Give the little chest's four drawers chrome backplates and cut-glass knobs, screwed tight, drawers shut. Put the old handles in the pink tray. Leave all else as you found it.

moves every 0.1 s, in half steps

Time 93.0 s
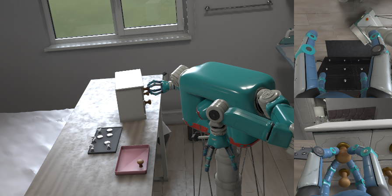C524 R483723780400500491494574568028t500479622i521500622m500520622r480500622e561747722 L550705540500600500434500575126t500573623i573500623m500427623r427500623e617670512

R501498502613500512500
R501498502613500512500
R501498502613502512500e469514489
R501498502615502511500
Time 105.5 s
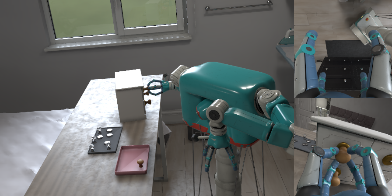C524 R483723780400500491492539592028t500479622i521500622m500521622r479500622e559748722 L550705540500600500434500575126t500573623i573500623m500427623r427500623e617670512

R501498502613500512500
R501498502613500512500e468514487
R501498502613502512500
R501498502615502511500
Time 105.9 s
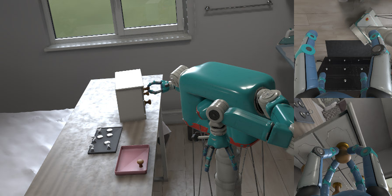C524 R483723780400500491492457590028t500479622i521500622m500521622r479500622e554749721 L550705540500600500434500575126t500573623i573500623m500427623r427500623e617670512

R501498502615500511500
R501498502613500512500e470512491
R501498502613500512500
R501498502606500510500t500507497i492500497m500491496r510500496
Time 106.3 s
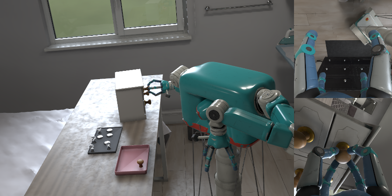C524 R483723780400500491498403526028t500479622i521500622m500521622r479500622e550751721 L550705540500600500434500575126t500573623i573500623m500427623r427500623e617670512

R501498502565500506500t500502499i497500499m500497499r503500499
R501498502516500503500t500499500i501500500m500501500r499500500
R503498501455500498500t500498500i502500500m500502500r498500500
R504500501409500492500t500497500i503500500m500503500r497500500e505500490
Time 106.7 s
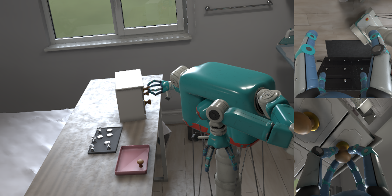C524 R483723780400500491500400503031t500478623i522500622m500522622r478500622e550751721 L550705540500600500434500575126t500573623i573500623m500427623r427500623e617670512

R507500502389498490500t500497500i503500500m500504500r496500500
R505500503387498488500i502500500
R503500501387500488500t500498500e513500494
R503500501387500488500t500498500i502500500m500502500r498500500
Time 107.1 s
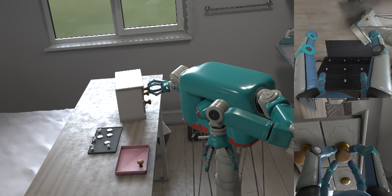C524 R484723780400500491493434575037t500475623i525500622m500525622r475500622e554750721 L550705540500600500434500575126t500573623i573500623m500427623r427500623e617670512

R503500501385498489500i502500501m500502501r498500501
R503500503385500489500t500498501i503500501m500502501r498500501
R505500503385500489500m500502501e512496492
R503500501385500489500r499500500
